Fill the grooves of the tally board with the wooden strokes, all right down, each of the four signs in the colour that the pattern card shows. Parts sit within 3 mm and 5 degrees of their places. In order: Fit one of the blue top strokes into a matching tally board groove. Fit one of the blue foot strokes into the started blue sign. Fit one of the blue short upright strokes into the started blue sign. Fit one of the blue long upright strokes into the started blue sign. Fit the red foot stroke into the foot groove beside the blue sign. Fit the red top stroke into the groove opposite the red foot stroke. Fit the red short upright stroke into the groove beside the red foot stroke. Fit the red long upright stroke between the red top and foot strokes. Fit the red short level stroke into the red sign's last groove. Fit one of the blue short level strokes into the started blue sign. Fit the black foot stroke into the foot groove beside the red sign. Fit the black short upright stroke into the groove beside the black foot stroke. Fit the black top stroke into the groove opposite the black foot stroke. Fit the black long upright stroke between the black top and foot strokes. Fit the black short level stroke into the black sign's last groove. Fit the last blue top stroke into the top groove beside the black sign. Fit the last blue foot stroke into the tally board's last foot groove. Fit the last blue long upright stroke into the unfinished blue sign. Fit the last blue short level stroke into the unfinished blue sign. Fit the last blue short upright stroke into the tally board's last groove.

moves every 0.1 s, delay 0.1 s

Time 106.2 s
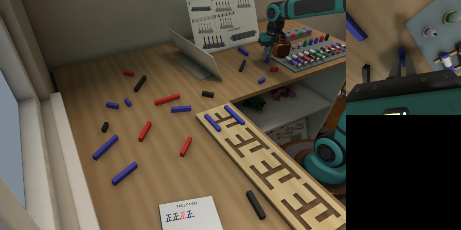C541 R619656535500600500600500508013

R488457474500507500500
R480465458500511500500
R473477446500514500500
R470488438500516500500
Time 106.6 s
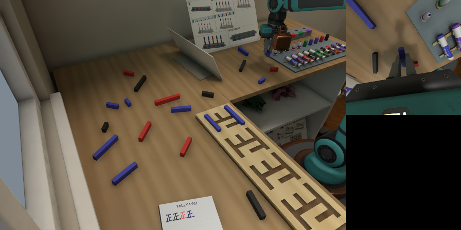C541 R613645524500600501600500497013

R468492435499517500500
R468494435499518501500
R467495435499518501500
R468496434499518501500
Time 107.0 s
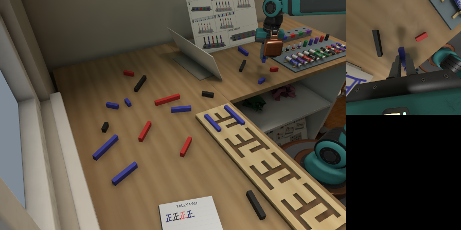C541 R601642503501600501597500476013

R468496434499517501500
R468497434499517501500
R467498435499518501500
R467499435499518501500
